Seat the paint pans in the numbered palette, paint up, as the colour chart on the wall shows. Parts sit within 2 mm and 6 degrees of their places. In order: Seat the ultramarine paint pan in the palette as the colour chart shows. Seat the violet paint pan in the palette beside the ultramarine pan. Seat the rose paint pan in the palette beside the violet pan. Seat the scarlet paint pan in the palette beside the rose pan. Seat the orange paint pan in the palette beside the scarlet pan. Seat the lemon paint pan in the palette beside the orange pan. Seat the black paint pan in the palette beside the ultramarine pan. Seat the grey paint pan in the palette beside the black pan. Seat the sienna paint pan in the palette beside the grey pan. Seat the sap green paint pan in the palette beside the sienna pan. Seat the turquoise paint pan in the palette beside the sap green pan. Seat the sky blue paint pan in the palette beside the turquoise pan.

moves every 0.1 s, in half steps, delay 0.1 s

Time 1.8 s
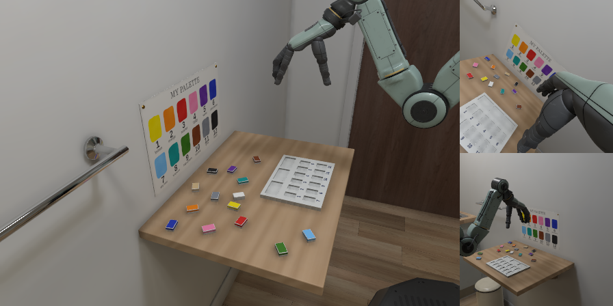C529 R548569482500600500403500522115t519487648i527625649m505626650r484626645e623579451

hold
Rm500498500
Ri497500500m500477498r500488501
Ri495500500m501448482r500451492
Ri493500499m502435455r502430465
Rm502453449r503439438
Rm502479464r504471444
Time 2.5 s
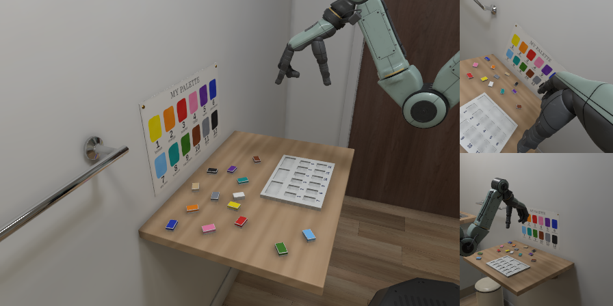C529 R548569482500600500403500523087t519487648i521622649m506563619r484564625e623579451

hold
Rm501498492
Rm500500494
B505500500
B515500500
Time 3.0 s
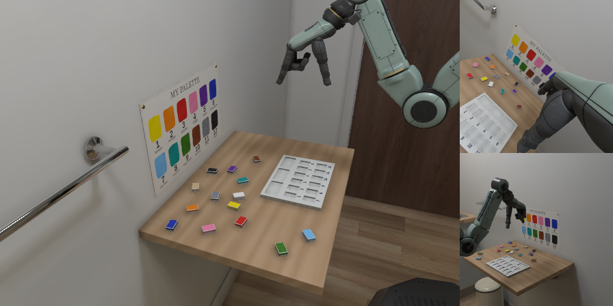C529 R548569482500600500403500523081t520487647i520621650m508552591r487548580e623579451

B524500500
B525500500
B517500500
hold
hold
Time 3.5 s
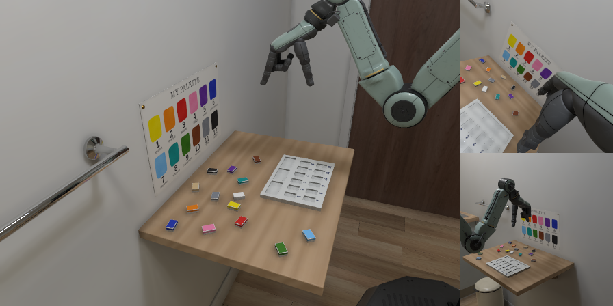C529 R537570485501600500403501522081t520487647i520621650m508553590r487548580e613579453

hold
hold
hold
hold
hold
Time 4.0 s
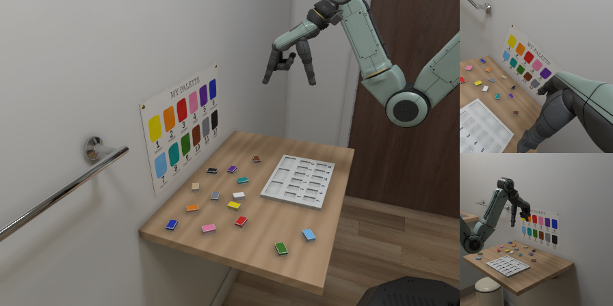C529 R538569485500600500403500523081t520487647i520621650m508553590r487548580e613579453

hold
hold
hold
R498506500
R500518500e500518500
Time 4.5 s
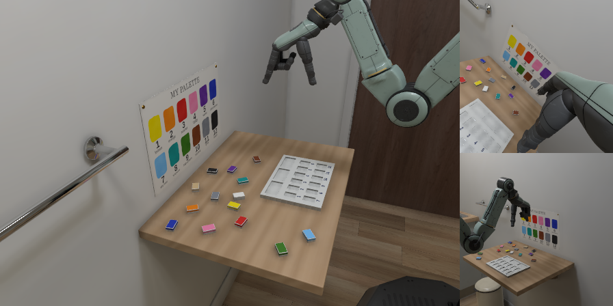C529 R538569485500600500403500523081t520487647i520621650m508553590r487548580e613579453

R502534500e500536500
R500546500e502544498
R498550500e506544497
R500546500e504542497
R500538500e500540500
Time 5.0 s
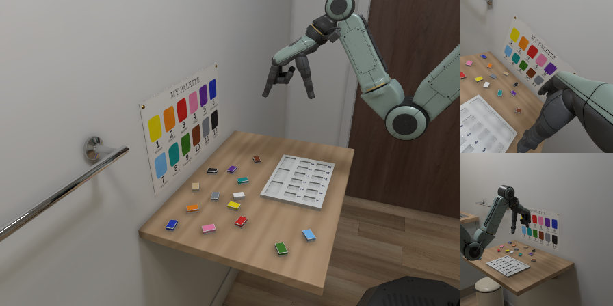C529 R538580485500600500403500523081t520487647i520621650m508553590r487548580e614588452

R500536500e498538502
R500530500e494536503
R500518500e491526505
hold
hold
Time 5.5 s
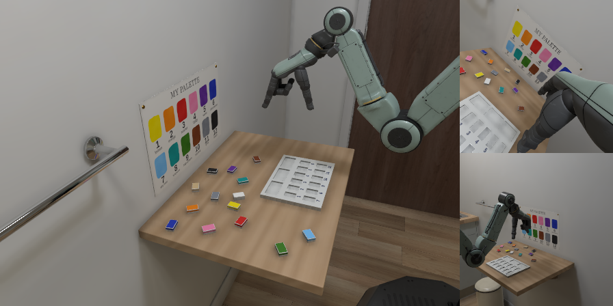C529 R538588485500600500403500523081t520487647i520621650m508553590r487548580e613598453

hold
hold
R498502498i500501500
R491506493498500500500t500503501i500497500
R483512484496500501500t500507501i500494500
